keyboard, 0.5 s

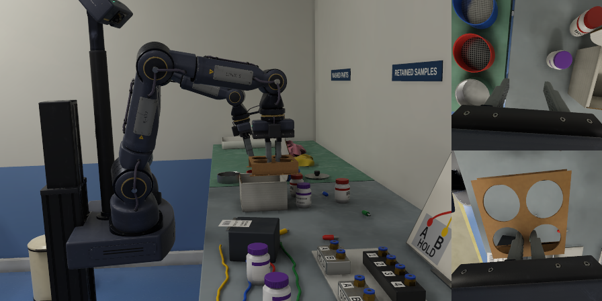R 123 234 1237, 0 100 0, 100 0 2, 12. L 83 283 1748, 21 98 1, 6 0 -100, 62. Base. Camera 429, -1 15 99, 100 4 0

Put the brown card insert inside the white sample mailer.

R> a31 r11 w96 x2 L> d51 f13 s75 i1 e3 l5
